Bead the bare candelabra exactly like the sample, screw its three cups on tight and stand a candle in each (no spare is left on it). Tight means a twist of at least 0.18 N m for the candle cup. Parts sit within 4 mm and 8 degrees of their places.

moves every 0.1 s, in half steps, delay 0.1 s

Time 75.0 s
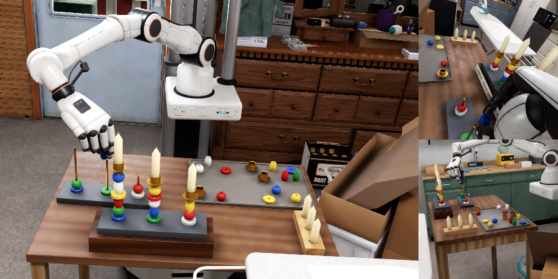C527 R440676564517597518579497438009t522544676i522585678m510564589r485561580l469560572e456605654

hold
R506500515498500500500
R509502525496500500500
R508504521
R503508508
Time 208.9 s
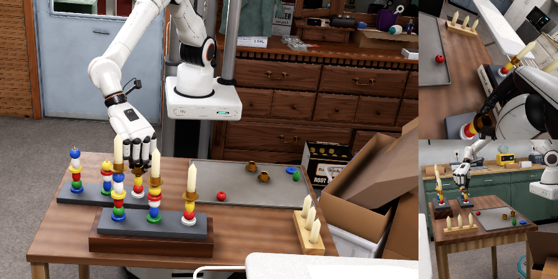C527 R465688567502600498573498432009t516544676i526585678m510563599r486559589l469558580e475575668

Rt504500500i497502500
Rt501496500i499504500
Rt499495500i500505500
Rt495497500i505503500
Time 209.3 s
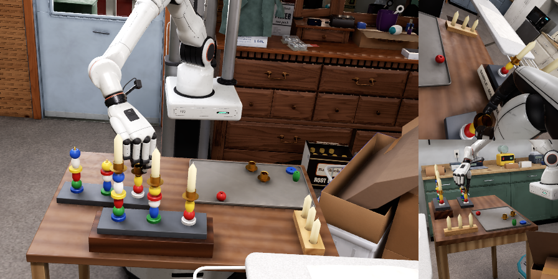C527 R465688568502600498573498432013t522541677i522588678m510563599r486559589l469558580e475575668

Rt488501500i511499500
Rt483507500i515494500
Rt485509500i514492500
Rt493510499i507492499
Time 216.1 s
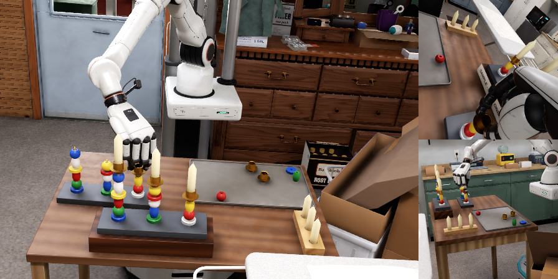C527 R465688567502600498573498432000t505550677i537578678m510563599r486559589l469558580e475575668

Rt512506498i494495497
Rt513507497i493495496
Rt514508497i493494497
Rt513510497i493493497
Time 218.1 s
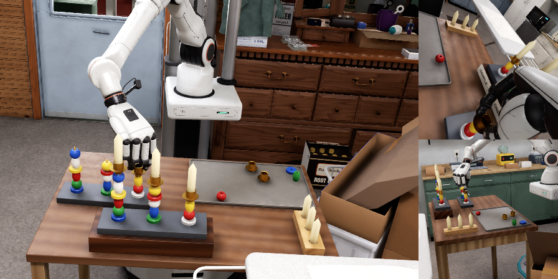C527 R465688567502600498573498432000t506549676i537578677m510563599r486559589l469558580e475575668

Rt512507498i493496497
Rt513508497i493495497
Rt513509497i493493497
Rt512511497i494492497
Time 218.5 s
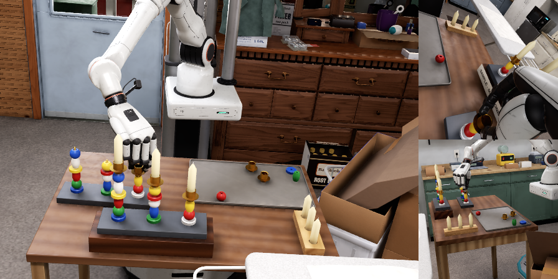C527 R465688567502600498573498432008t514544676i528584678m510563599r486559589l469558580e475575668

Rt511512497i496491497
Rt505500500i497502500
Rt503497499i499505500
Rt500496499i500505500
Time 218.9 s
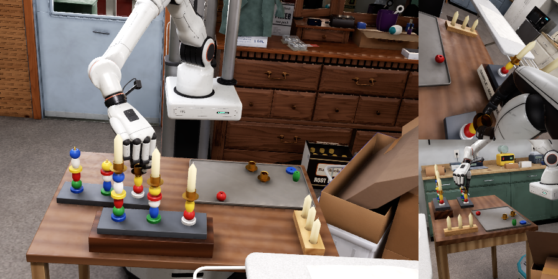C527 R465688567502600498573497432012t521542677i522587678m510563599r486559589l469558580e475575668

Rt496497500i505503500
Rt488501500i511499500
Rt483506500i515494500
Rt485509500i514491500
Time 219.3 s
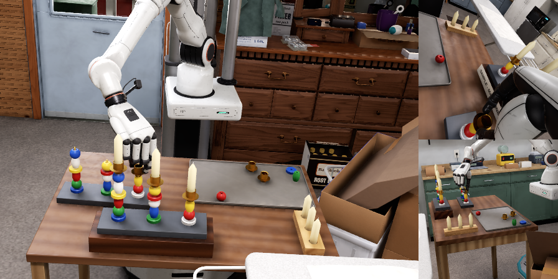C527 R465688567502600498573498432014t513540676i530589678m510563599r486559589l469558580e475575668

Rt493509500i507491500
Rt502510499i499490498
Rt508511499i494489497
Rt511508500i494492498
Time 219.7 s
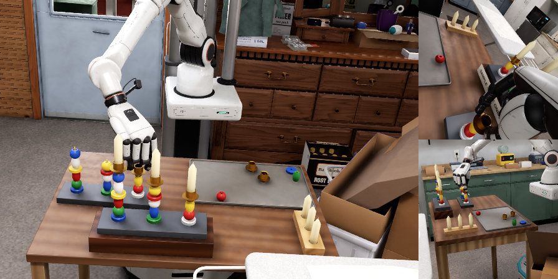C527 R465688567502600498573498432000t504550676i538577677m510563599r486559589l469558580e475575668

hold
Rt511507499i496495498
Rt511507498i495495497
Rt512507498i494495497
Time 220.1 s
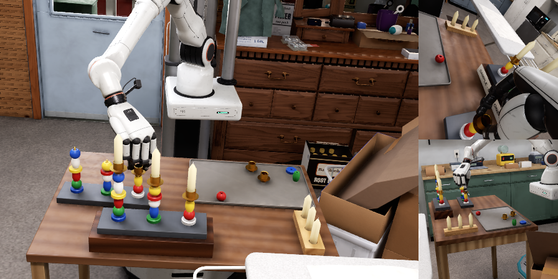C527 R465688567502600498573498432002t507548677i535579678m510563599r486559589l469558580e475575668

Rt513508498i493495497
Rt513509497i493494497
Rt513510497i494493497
Rt512511497i495491497
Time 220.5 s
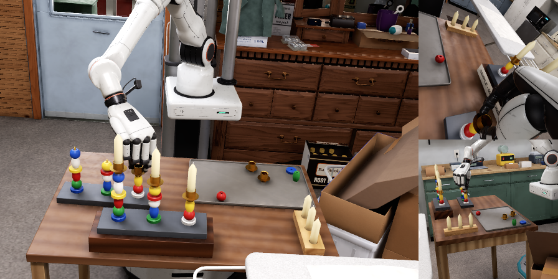C527 R465688567502600498573498432008t514544677i528584678m510563599r486559589l469558580e475575668

Rt506500500i496501500
Rt504498500i498503500
Rt501496499i499505499
Rt498497499i502504499
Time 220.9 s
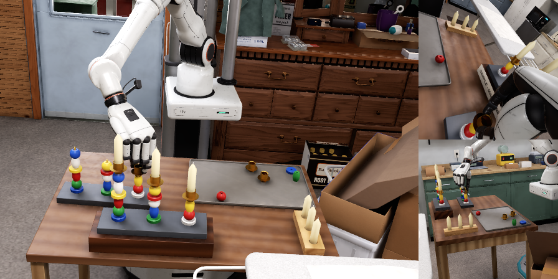C527 R465688567502600498573497432012t521542677i523588678m510563599r486559589l469558580e475575668

Rt491499500i508501500
Rt485504500i514496500
Rt484508500i516492500
Rt489510500i510491500
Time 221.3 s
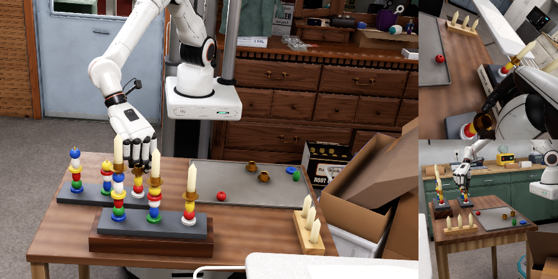C527 R465688567502600498573498432012t509542676i534588678m510563599r486559589l469558580e475575668

Rt499510499i502491499
Rt506511499i495489498
Rt510511499i494489497
Rt510507500i495494499
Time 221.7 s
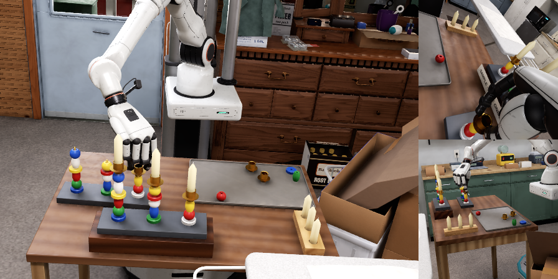C527 R465688567502600498573498432000t504550676i538577677m510563599r486559589l469558580e475575668

Rt510506499i496495498
Rt511506499i495495498
R502500502t512507498i494495497
Rt513507498i493495497
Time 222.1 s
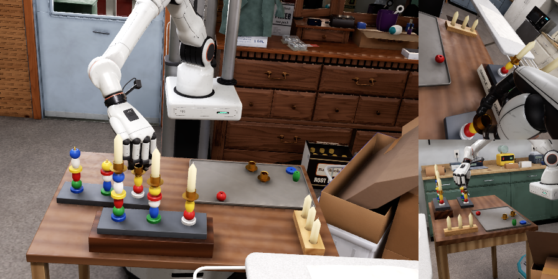C527 R465688567502600498573498432002t507548677i535579678m510563599r486559589l469558580e475575668

Rt514508497i493494496
Rt514509497i494493497
Rt512511497i495492497
Rt510511497i497491497
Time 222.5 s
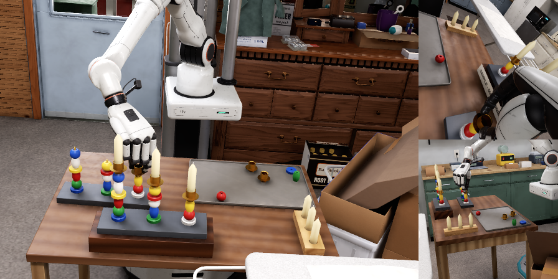C527 R465688567502600498573497432009t517544677i525585678m510563599r486559589l469558580e475575668

Rt504499500i497502500
Rt502496500i499505500
Rt500496500
Rt494498500i505502500
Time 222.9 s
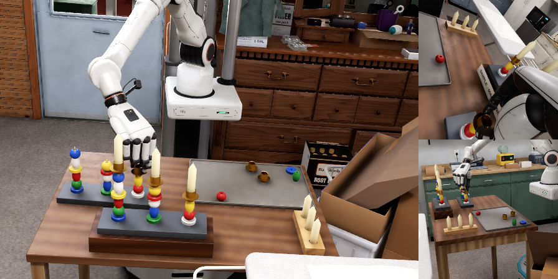C527 R465688568502600498573498432014t521540677i523589678m510563599r486559589l469558580e475575668

Rt487502500i512498500
Rt483507500i516493500
Rt486509499i514492499
Rt495509499i505491499
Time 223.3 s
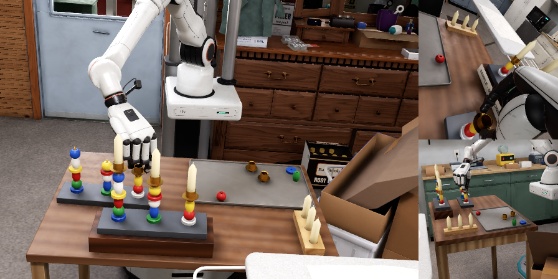C527 R465688567502600498573498432009t506544677i537586678m510563599r486559589l469558580e475575668

Rt504510499i498490498
Rt509511499i493489497
Rt511508500i495492498
Ri496495498
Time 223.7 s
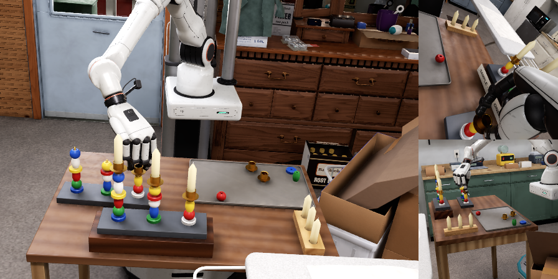C527 R465688567502600498573498432000t504550676i537577677m510563599r486559589l469558580e475575668

Rt511506499i496495498
Rt511507498i494495497
Rt512507497i493495497
Rt513508497i493495497
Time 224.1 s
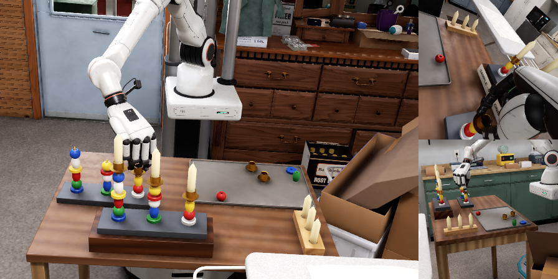C527 R465688567502600498573498432003t508547676i534580678m510563599r486559589l469558580e475575668

Rt513509497i493493497
Rt513510497i494492497
Ri496491497
Rt506500500i497501500
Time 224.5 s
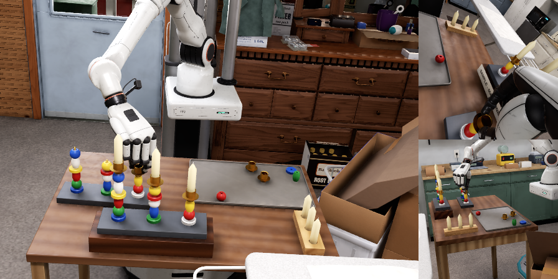C527 R465688567502600498573497432009t517543676i524585678m510563599r486559589l469558580e475575668

Rt503497500i499504500
Rt501496500i499505500
Rt497497500i503503500
Rt490500500i510500500
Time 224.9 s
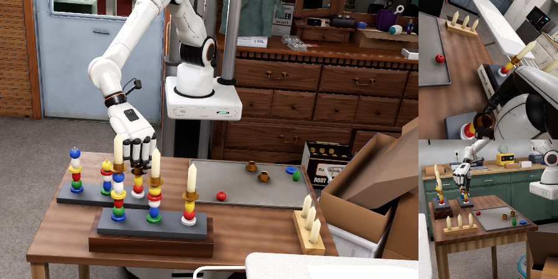C527 R465688567502600498573498432015t521540676i522589678m510563599r486559589l469558580e475575668

Rt484505500i515495500
Rt484509500i515492500
Rt490509499i508491499
Rt500510499i500491498
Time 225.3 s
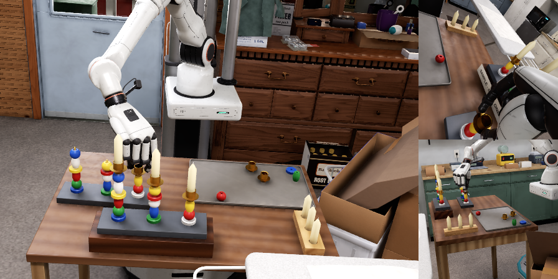C527 R465688567502600498573498432007t504545677i540584678m510563599r486559589l469558580e475575668

Rt507511499i494489497
Rt510511499i494489497
Rt510507500i496494499
Rt511506499i496495498
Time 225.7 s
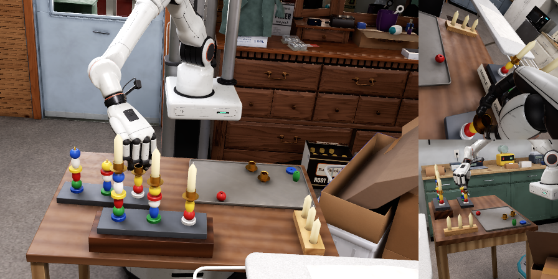C527 R465688567502600498573498432000t504550676i537577677m510563599r486559589l469558580e475575668

Rt512506499i495495498
Rt512507498i494495497
Rt513507498i493495497
Rt514508497i493494497
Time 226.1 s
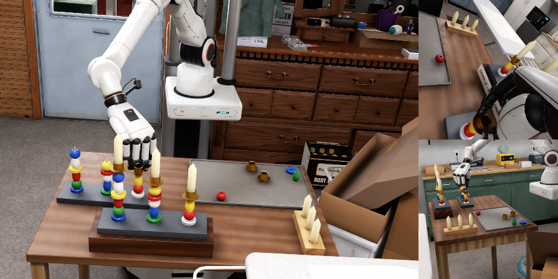C527 R465688567502600498573498432004t509547677i533581678m510563599r486559589l469558580e475575668

Rt514509497i494493497
Rt512511497i495491497
Rt510512497
Rt503498500i497503500
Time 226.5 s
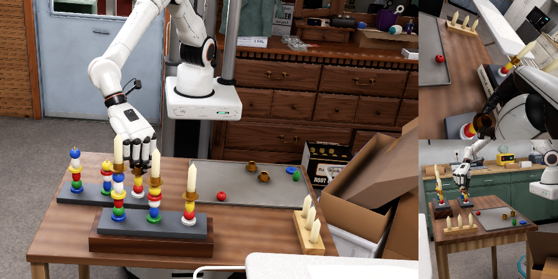C527 R465688567502600498573497432009t520543677i523586678m510563599r486559589l469558580e475575668

Rt501496500i499505500
Rt499496500i501505500
Rt493498500i507502500
Rt486503500i513497500
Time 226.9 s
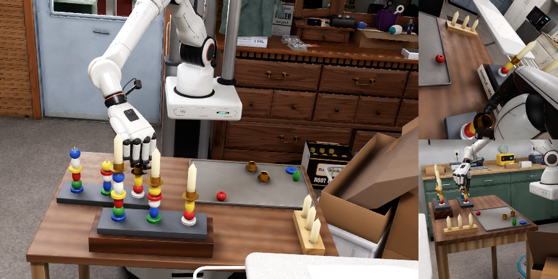C527 R465688568502600498573498432016t519540677i525590678m510563599r486559589l469558580e475575668

Rt483508500i516492500
Rt488510499i512491499
Rt497510499i504491499
Rt505510499i496490498
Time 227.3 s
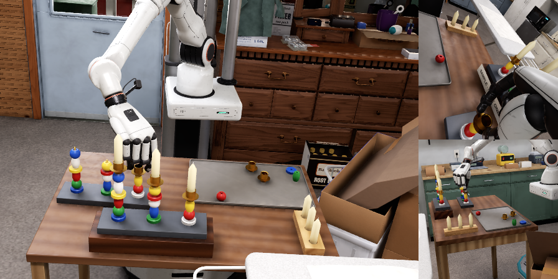C527 R465688567502600498573498432003t503548676i541582678m510563599r486559589l469558580e475575668

Rt509511499i493489497
Rt510507500i495493498
Rt510507499i496495498
Rt511506499i496495498
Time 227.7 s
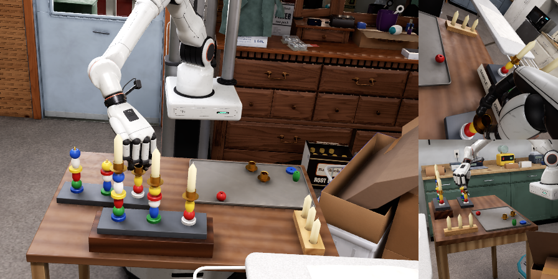C527 R465688567502600498573498432000t505549677i537578678m510563599r486559589l469558580e475575668

Rt512506498i495495497
Rt512507498i493495497
Rt513508498i492494497
Rt514509497i493493497
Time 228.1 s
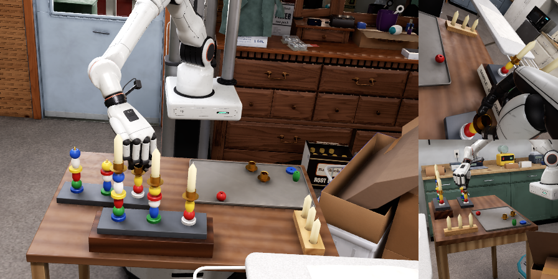C527 R465688567502600498573498432005t510546676i531582678m510563599r486559589l469558580e475575668

Rt513510497i495492497
Ri497491497
Rt504500500i497502500
Rt501496500i498504500
